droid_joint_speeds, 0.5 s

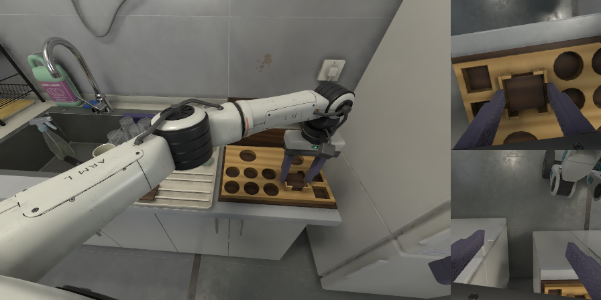R joints 6 109 19 135 121 -93 48, 270 -320 1000, 0 0 -100, 0 100 0, 128. L joints 85 -17 -83 42 -100 92 -112, 514 -114 848, 0 0 -100, -16 99 0, 66. Torso joints 302. Base. Camera 150 19 1275, 70 17 -69, 23 -97 0

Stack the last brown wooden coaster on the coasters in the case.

[-0.01, 0.01, 0.01, 0.00, 0.00, 0.01, 0.00, 0.00, 0.11, 0.28, 0.08, 0.45, 0.09, 0.16, 0.17, 0.49, 0.000, 0.000, 0.000, 0.000]
